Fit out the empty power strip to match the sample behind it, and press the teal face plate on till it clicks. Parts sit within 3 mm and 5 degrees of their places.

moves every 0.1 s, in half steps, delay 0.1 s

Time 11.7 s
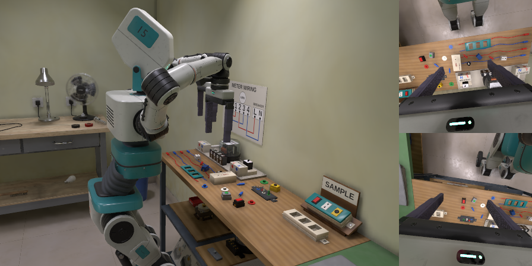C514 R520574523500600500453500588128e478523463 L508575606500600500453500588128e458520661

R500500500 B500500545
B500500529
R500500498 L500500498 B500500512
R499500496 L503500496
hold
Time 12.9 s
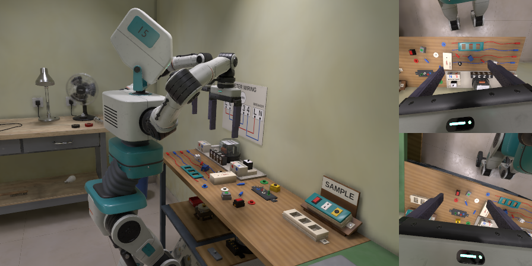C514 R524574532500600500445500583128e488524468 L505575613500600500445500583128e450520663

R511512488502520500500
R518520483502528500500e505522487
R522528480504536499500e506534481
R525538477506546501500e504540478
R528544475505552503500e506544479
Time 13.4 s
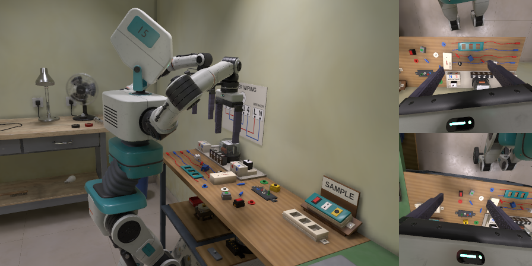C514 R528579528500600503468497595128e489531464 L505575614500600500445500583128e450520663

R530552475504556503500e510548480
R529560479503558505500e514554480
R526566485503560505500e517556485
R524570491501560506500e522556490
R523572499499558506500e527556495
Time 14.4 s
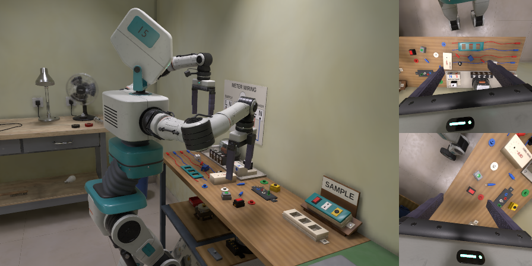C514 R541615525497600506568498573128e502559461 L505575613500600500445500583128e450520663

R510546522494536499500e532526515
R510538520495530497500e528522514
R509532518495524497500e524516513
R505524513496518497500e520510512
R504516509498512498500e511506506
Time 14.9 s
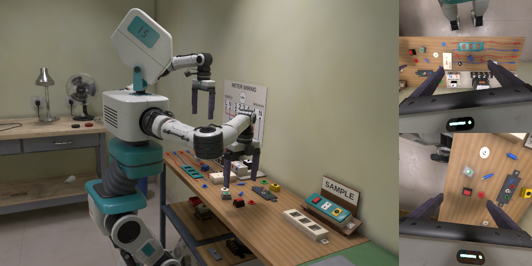C514 R544626531499600501586500550128e509565465 L505575613500600500445500583128e450520663

R503510507498506498500
hold
hold
hold
R500510500500500500460
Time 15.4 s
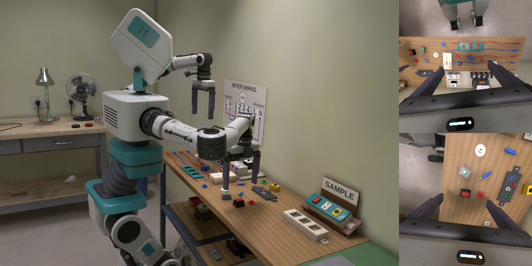C514 R544628532500600500588500547128e510565465 L505575613500600500445500583128e450520663

R498522498500502500460
R498532498500502500460
R500536500
R500538500502500500460
R500540500502500500460
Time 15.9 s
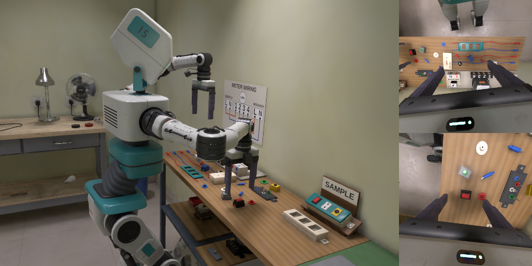C514 R544635532500600500589500546083e510566465 L505575613500600500445500583128e450520663

R500538500
R500536500500500500500
R500530500
R500520500
R500510500
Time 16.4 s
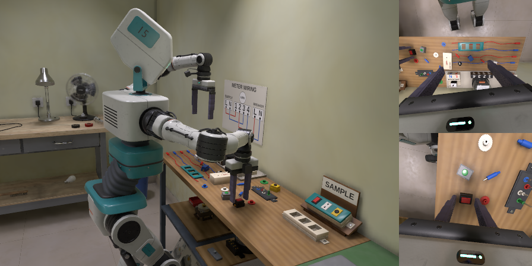C514 R544645532500600500589500546054e510566465 L505575613500600500445500583128e450520663

hold
hold
R500500500500500500460
R500500500500500500460
R500500500500500500460
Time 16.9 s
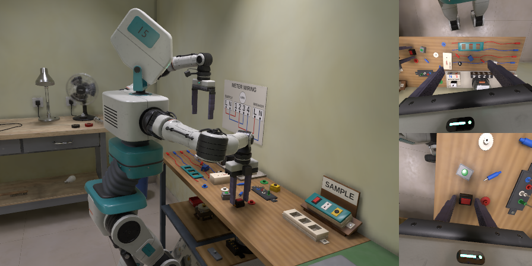C514 R544646532500600500589500546039e510567465 L505575613500600500445500583128e450520663

R500500500500500500461
hold
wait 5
R500476500 L481500521
R504448499 L461500543
R520424490 L439500569
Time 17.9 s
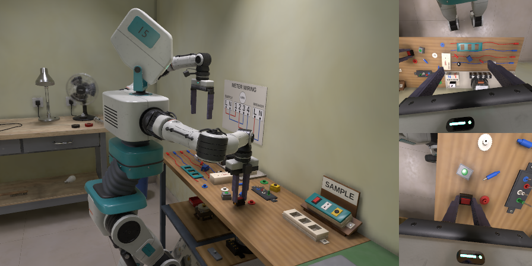C514 R544642532500600501589500546034e510566465 L502575616500600500445500583128e449520665

R544416474 L425500587e424504582
R574438458500502502500 L418500593e412508582
R596470448498504500500 L415498595e407518577
R606492442 L415500595e404528570
R608498441498504498500 L415500597e402532561
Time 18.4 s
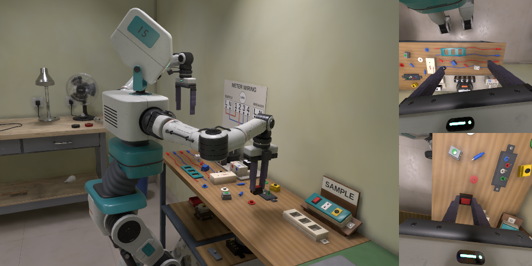C514 R565627520499600501590501545034e513567467 L478575642501600500445501583128e422524690

R608502441498504498500 L413498596e399538553
R608508443e541512537 L413498596e399544543
R594524448496502497500 L415500597e399548532
R576538458 L415500595e403552525
R544544474 L418500593e409550516
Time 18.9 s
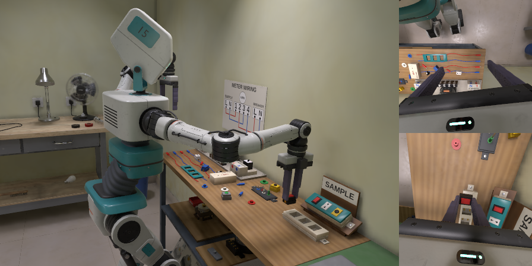C514 R591631507498600501591501542034e523571477 L454575668501600499445501583128e393537701

R521538488 L420500590e404532499
R507526495 L429500579e408510483
L439498567e419500477
L449498557e435496477
L460498545e453496480
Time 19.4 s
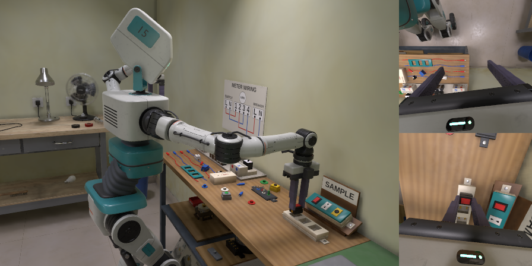C514 R594636505500600500591500542034e524572478 L437575686501600499445501583128e373542698

L473498531e470496486
L489498516e487494491
hold
L500500500
hold
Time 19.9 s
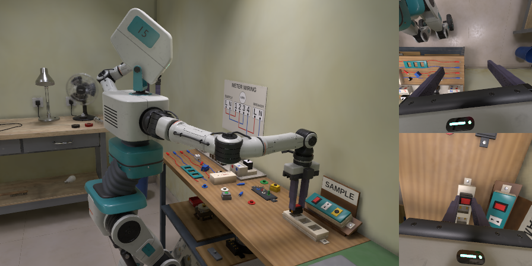C514 R594636505500600500591500542034e524572478 L433574692500600500445500583128e366541695

hold
R500504502
R500508502
R500510500
R500510500
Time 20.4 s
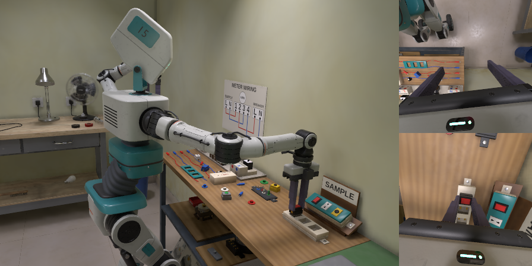C514 R594638505500600500591500542034e524572478 L433575692500600500445500583128e366541695

R500512500
R500512500
R500512500
R500512500
R500512500
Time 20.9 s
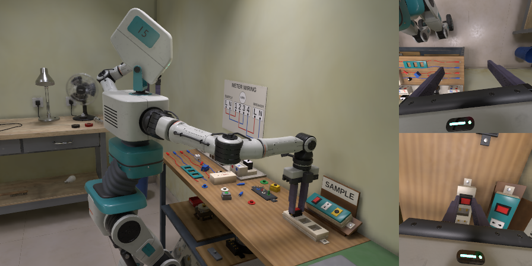C514 R594641505500600500591500542034e524573478 L433575692500600500445500583128e366541695

R500510500
R500508500500500498514
hold
hold
hold
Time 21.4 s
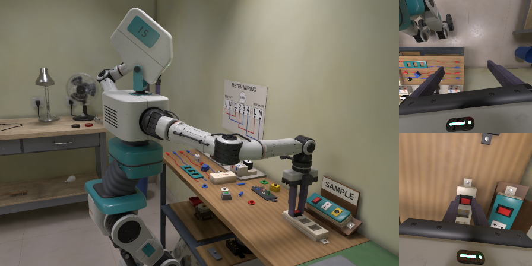C514 R594643505501600500591499542046e524573478 L433575692500600500445500583128e366541695

hold
hold
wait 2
R499478504500500500506
R500456512500498500500
R499448543500490500500
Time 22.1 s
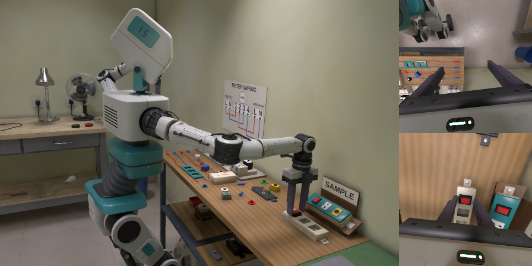C514 R594638506501600500590499543048e524572478 L433575692500600500445500583128e366541695

R499454575498476500500
R499470586496460499500
R498490581496448499500
R496500569498442498500
R498500559498440498500
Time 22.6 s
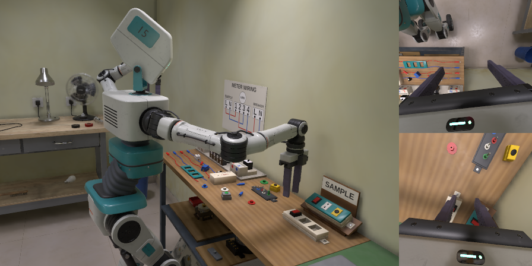C514 R593631527502600498567500574054e530573486 L433575692500600500445500583128e366541695

R500500551498438498500
R501500547499438496500
R499500545499438496500
R499500545499438496500
R501500547501438494500
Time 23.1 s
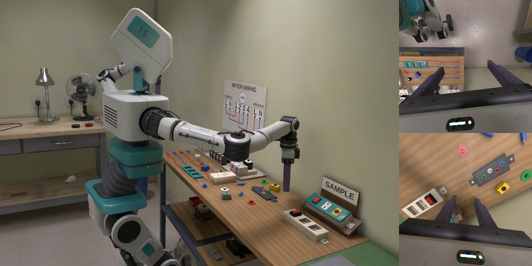C514 R592631540507600499514500599054e533574491 L433575692500600500445500583128e366541695

R501500547501438494500
R498500549501438496500
R499500555501438496500
R497500563501440496500
R497502573503442496500e514500531
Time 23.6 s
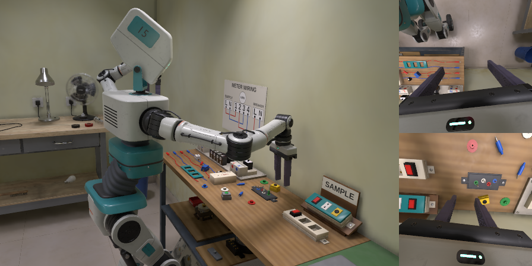C514 R592631555510599505456500590054e535575496 L433575692500600500445500583128e366541695

R496510577503454496500e518500540
R497520575501468496500
R499528553500480498500
R499530524502490500500
R499518506
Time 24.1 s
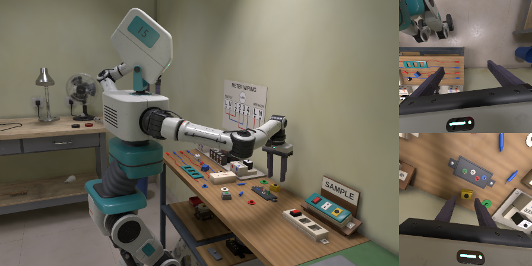C514 R591637571509599509432500574054e539577506 L433575692500600500445500583128e366541695

R500506502
hold
hold
R500516500
R498532500498498498500
R498536500
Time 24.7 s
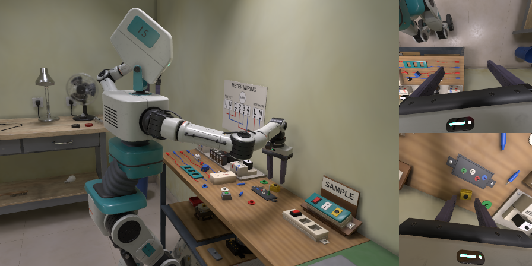C514 R591640571510599510432499573054e538578505 L433575692500600500445500583128e366541695

R500530500
R500518500
R500506500
hold
R500500500500500500460
R500500500500500500460
R500500500500500500460
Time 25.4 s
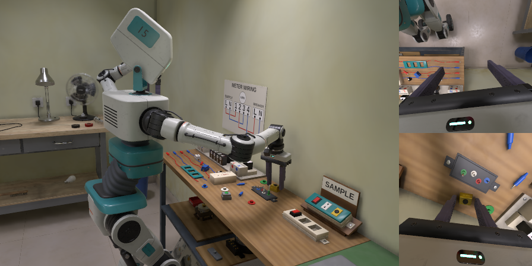C514 R591645571511599509432500573054e538580505 L433575692500600500445500583128e366541695

hold
R500500500500500500460
R500500500500500500490
R500500500500500500490
R500500500500500500490
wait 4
R500472500
R500440498500502500500
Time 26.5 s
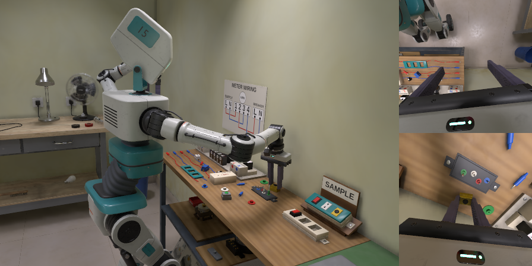C514 R591645571510599509432500573034e538579505 L433575692500600500445500583128e366541695

R502410492500508500500
R504394480500514502500
R509406447500524502500
R511436415500536500500
R515468399500548500500
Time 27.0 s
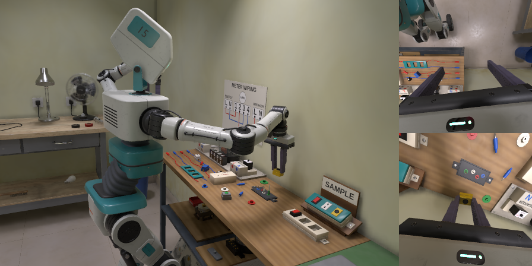C514 R592621563512599508443500582034e537571499 L433575692500600500445500583128e366541695

R515488399500556502500
R513498405500560502500
R514502411498562500500
R513502417498564500500
R510500422500564500500
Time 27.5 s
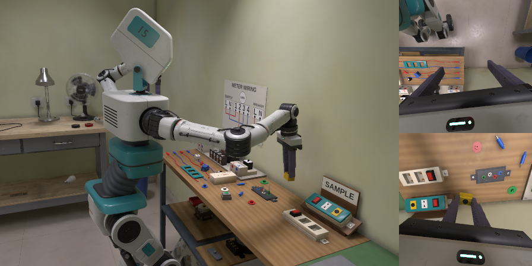C514 R597618536514599501495500600034e531570488 L433575692500600500445500583128e366541695

R510500422500564500500
R510500422498566500500
R508500420498564500500
R509500416498564500500
R510500410500562500500
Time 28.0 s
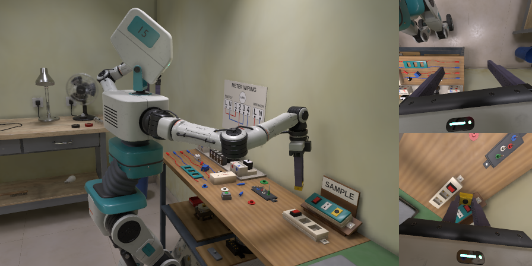C514 R599618517512599493549500587034e529569484 L433575692500600500445500583128e366541695

R512502402500558500500
R514514395500552500500
R513532397498542500500
R510558420498530500500
R508574453498518498500
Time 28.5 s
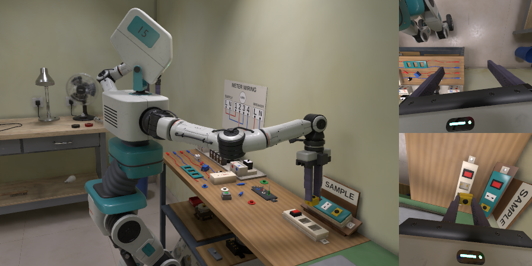C514 R603623488506599488588501548034e527570481 L433575692500600500445500583128e366541695

R504566478498510498500
R499544494
R498522500500502500500
R500506500
hold
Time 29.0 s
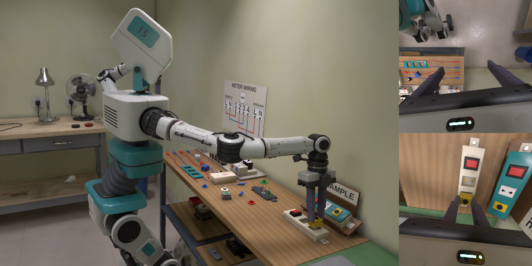C514 R604636483505599487591500542034e526572481 L433575692500600500445500583128e366541695

hold
hold
R500502502500498500500
R502506502
R502510500500498498500
R500512500
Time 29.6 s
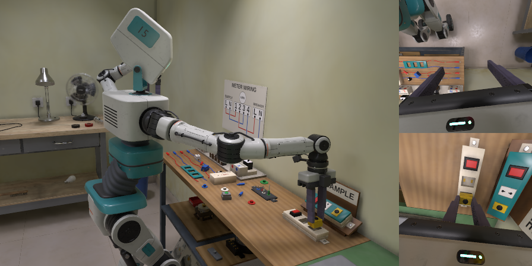C514 R604637484506599487590500543034e526572481 L433575692500600500445500583128e366541695

R498510500
R500510500
R500512500
R500512502
R500510500
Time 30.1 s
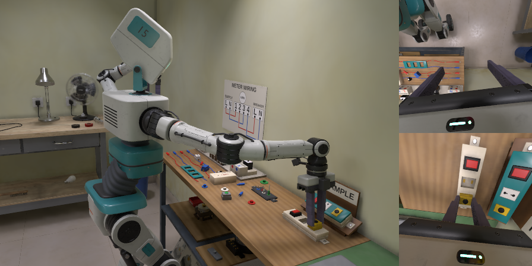C514 R604640484506599488590500543034e525573480 L433575692500600500445500583128e366541695

R500510500
R500510500500500500514
R500506500
hold
hold
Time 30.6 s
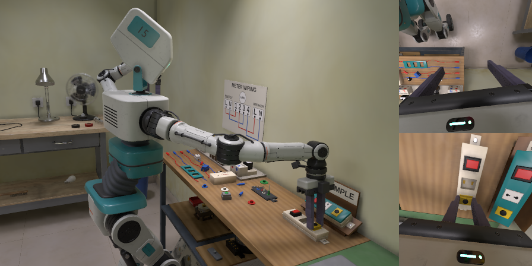C514 R604642484506599487590500543034e525574480 L433575692500600500445500583128e366541695

hold
hold
R500500500
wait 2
R499472504500500500496
R496444511
